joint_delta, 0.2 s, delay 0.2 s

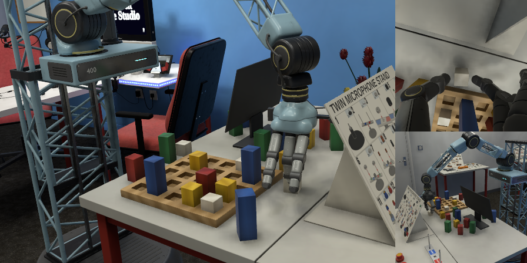R joints -16 61 -24 77 28 47 58, 860 23 857, 0 0 -100, 28 -96 0, 49, tips 0 -37 176, 30 124 157, 0 35 178, -30 125 157. Torso joints 569. Camera 1394 -863 1302, -66 68 -31, 73 67 -7

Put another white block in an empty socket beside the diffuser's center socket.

R504510506498502490493485t500507500i500500500m500492500r500500500
